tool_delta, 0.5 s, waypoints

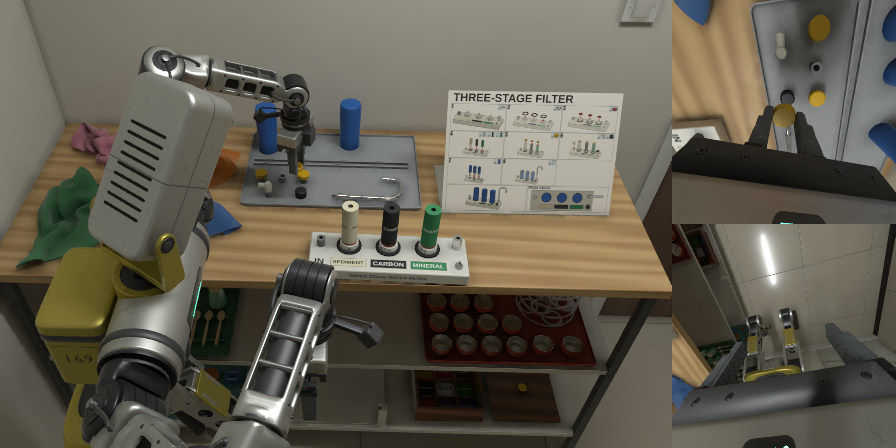R -26 825 532, 0 100 0, -1 0 -100, 110. L -84 977 1232, 0 100 1, 36 0 93, 30. Base. Camera 1938, 1 69 72, 100 -1 0

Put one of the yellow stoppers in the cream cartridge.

L361400413500499556489 B500500500
